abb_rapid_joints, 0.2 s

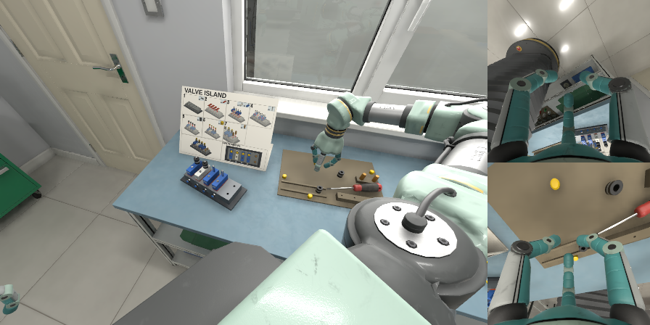R joints 76 96 -91 103 -118 87 -5, 304 -586 869, 1 -1 -100, -97 23 -2, 30, tips 0 -23 146, 20 11 146, -20 11 147. L joints 87 62 -83 125 -128 117 55, 391 289 960, 0 1 -100, 86 51 0, 41, tips 0 28 146, 25 -14 147, -25 -15 147. Torso joints 357. Base. Head -38 46. Camera 88 -51 1393, 55 -43 -72, -61 -79 0
T_ROB_R: MoveAbsJ [75.5,96.5,-91.4,102.8,-118.5,87.3,-5.2], vmax, fine, tool0;
T_ROB_R: g_MoveTo 30.2;
T_ROB_R: Set_thumb [0.0,-23.3,146.3];
T_ROB_R: Set_index [19.7,11.4,146.4];
T_ROB_R: Set_middle [-20.4,11.3,146.9];
T_ROB_L: MoveAbsJ [86.9,61.7,-82.6,125.5,-127.6,116.7,55.4], vmax, fine, tool0;
T_ROB_L: g_MoveTo 41.5;
T_ROB_L: Set_thumb [0.0,28.2,146.3];
T_ROB_L: Set_index [25.1,-14.0,146.9];
T_ROB_L: Set_middle [-25.2,-14.8,147.0];
Set_torso [356.8];
Set_base [0.0,0.0,0.0];
Set_head [-37.7,45.7];

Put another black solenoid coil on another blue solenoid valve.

T_ROB_R: MoveAbsJ [73.3,99.2,-93.1,93.4,-112.6,82.7,-16.3], vmax, fine, tool0;
T_ROB_R: g_MoveTo 30.0;
T_ROB_R: Set_thumb [0.0,-23.5,147.0];
T_ROB_R: Set_index [19.5,11.4,146.4];
T_ROB_R: Set_middle [-20.3,11.2,146.9];
T_ROB_L: g_MoveTo 41.6;
T_ROB_L: Set_thumb [0.0,28.1,146.3];
T_ROB_L: Set_index [25.0,-13.9,146.9];
T_ROB_L: Set_middle [-25.7,-14.6,146.8];
